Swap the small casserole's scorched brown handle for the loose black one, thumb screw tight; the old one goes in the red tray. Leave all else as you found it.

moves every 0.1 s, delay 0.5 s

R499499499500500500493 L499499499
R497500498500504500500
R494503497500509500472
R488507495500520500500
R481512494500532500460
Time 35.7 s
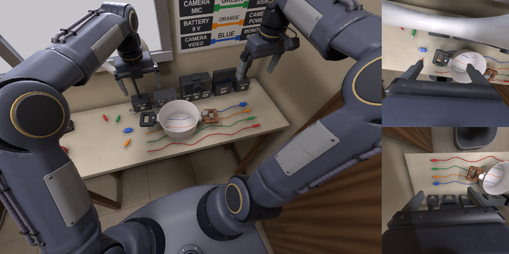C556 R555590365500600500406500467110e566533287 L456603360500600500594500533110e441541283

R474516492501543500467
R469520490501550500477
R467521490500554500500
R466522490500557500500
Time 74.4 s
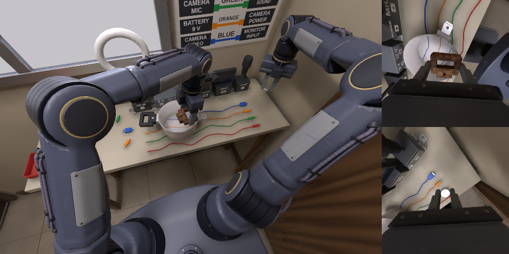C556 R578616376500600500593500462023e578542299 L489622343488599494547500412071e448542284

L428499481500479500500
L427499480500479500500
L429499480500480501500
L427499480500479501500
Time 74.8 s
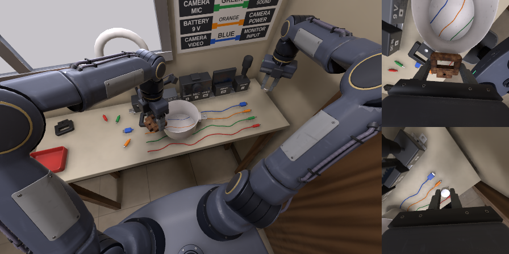C556 R578616376500600500593500462023e578542299 L459622335490599490571500430071e432536272

L429499480500479501500
L428499480500479500500
L427499480500479500500
L429501481500480500500
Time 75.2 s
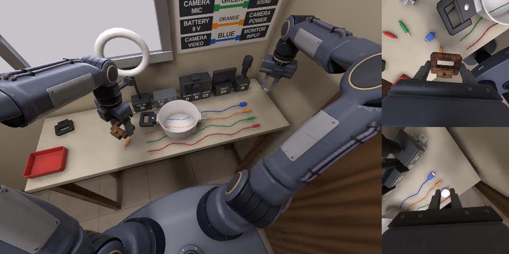C556 R579616376500600500593500462023e578542299 L434622328494599488587500450071e424534264

L432507482500480501500
L435513482500480501500
L443520484500481500500
L453523487500484500500
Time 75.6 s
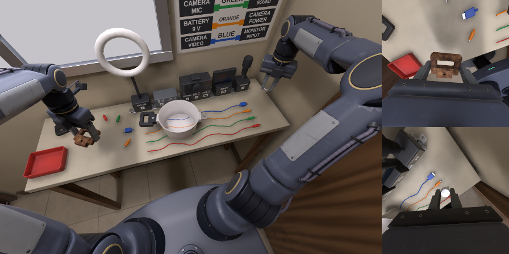C556 R579616376500600500593500462023e578542299 L400622319498599486598500482071e415535256

L466521491500488501500
L480515494500493501500
L491507497
hold
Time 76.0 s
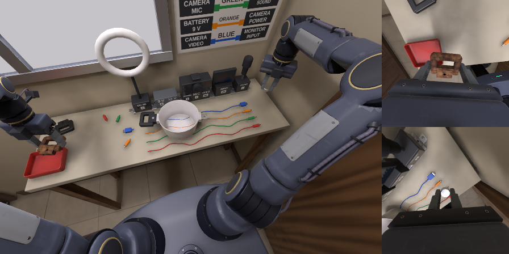C556 R579616376500600500593500462023e579542299 L373626312502599486599500511071e409539259

hold
hold
L501499499500499500500
L501500499
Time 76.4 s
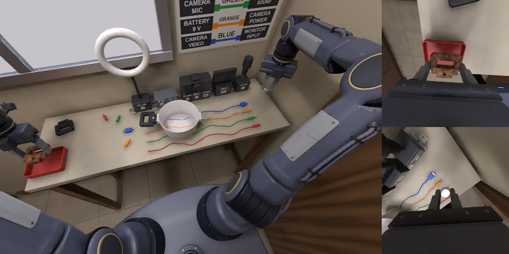C556 R579616376500600500593500462023e579542299 L361634309504599486597500526071e404542263

L500506498
L500514498
L500522498
L501525498
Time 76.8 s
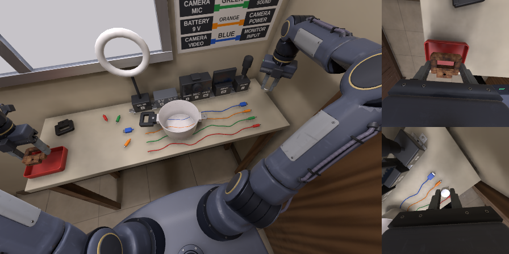C556 R579616376500600500593500462023e579542299 L360634309504599486597500526071e404542263

L500524498
L500521499
L500514499
L501508499501500500510
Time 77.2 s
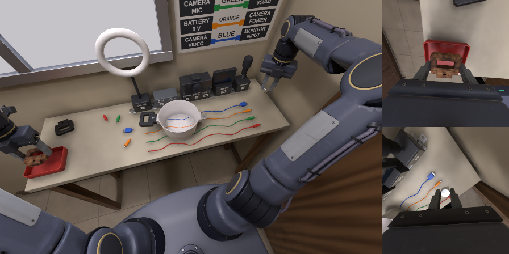C556 R579616376500600500593500462023e579542299 L360638309504599486596500526071e403544265

L500503499
hold
hold
hold
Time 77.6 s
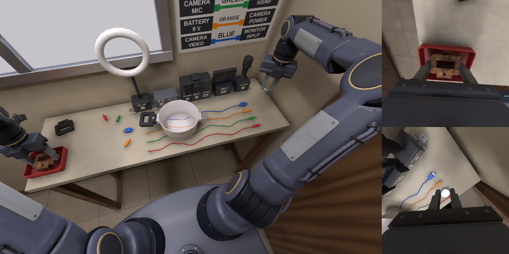C556 R579616376500600500593500462023e579542299 L360648309504599486596500526071e401546268

hold
hold
hold
L501500499
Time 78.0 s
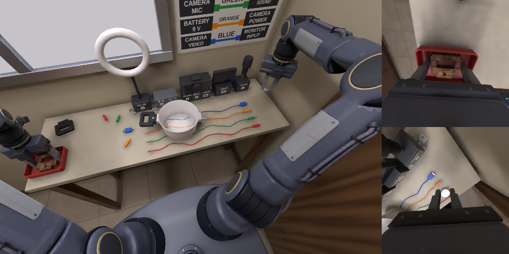C556 R579616376500600500593500462023e579542299 L360649309504599487596500526081e401547268

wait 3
L500495499
L500490499499500500500
L500483499
L501478500498501500500
L500473502498506500500
L500474505498513499506
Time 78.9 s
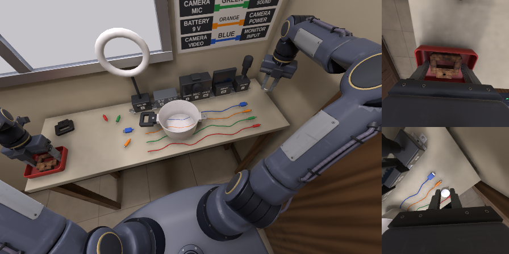C556 R579616376500600500593500462023e579542299 L361649308504599487596500526081e401546268

L499480509499523499500
L499487514499532500510
L498491518500539500500
L498494520500542500513
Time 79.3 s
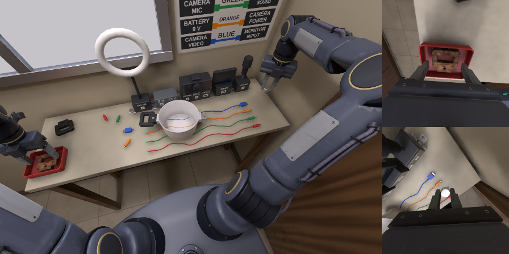C556 R579616376500600500593500462023e579542299 L361640309503599484597501523081e403544266

L497496521500544500500
L498497521500545500500
L497498521500544500500
L498499521500545500500
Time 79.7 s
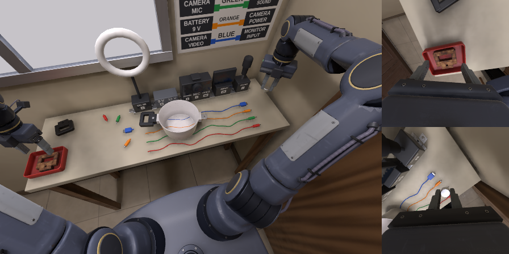C556 R579616376500600500593500462023e579542299 L360634314497598483598500482091e403544266

L498499522501545500500
L499499523501545500500
L499499523501545500500
L500500522500544500500
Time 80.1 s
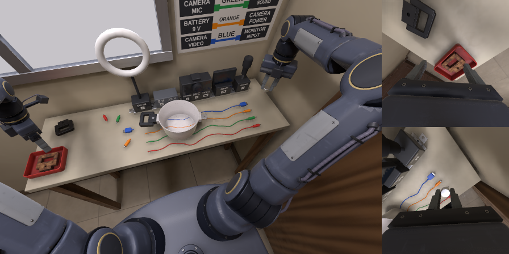C556 R579616376500600500593500462023e579542299 L359633323488598487569499428094e402545267

L499500522500545501500
L500501522501545500500
L500503521501544500500
L500504520500543500500
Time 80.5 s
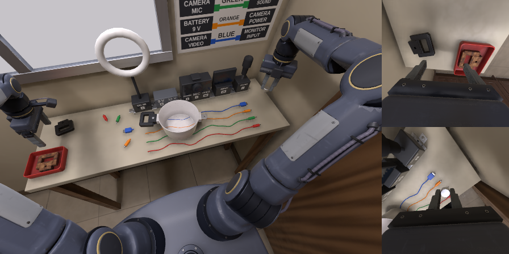C556 R579616376500600500593500462023e579542299 L358633333483599498513500401094e400547268

L501505519500540500500
L501505515500534500500
L501504510501525500500
L500502506501516500500
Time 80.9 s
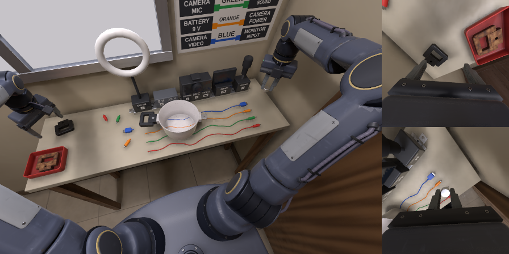C556 R579616376500600500593500462023e579542299 L358633342485599508452500412094e396551268

L502501505499508500500
R500500500500501500500 L503500503498504500500
hold
hold
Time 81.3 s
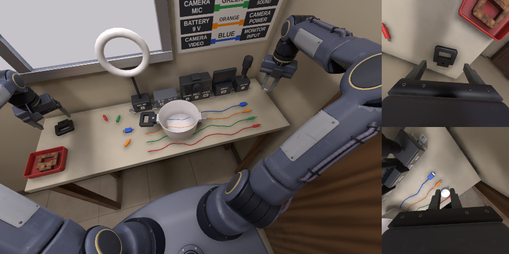C556 R579616376500600500593500462023e579542299 L358635348490598515417500444094e391555269

L505501497495502501495
L506504494495502501490e505498505
L506511491
L502517491
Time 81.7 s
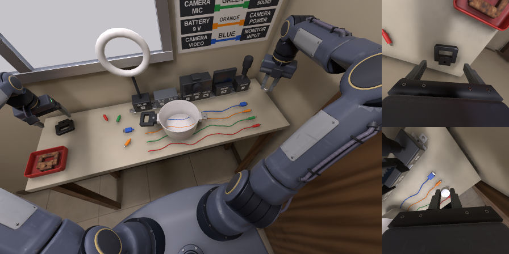C556 R579616376500600500592500461023e579542299 L358636350492598519414503449094e390556269

L500522496
L497522501
L496520505
L495515507
